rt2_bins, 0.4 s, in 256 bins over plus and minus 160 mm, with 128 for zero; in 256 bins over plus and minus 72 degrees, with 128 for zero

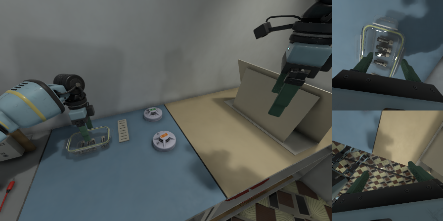R 482 -263 302, -2 0 -100, 82 -58 -1, 110. L 604 328 56, -17 -6 -98, 92 36 -18, 78. Base. Camera 212 0 472, 79 0 -61, 0 -100 0

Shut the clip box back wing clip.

0 128 128 128 128 128 128 0 127 127 124 128 128 128 121 128 128 128
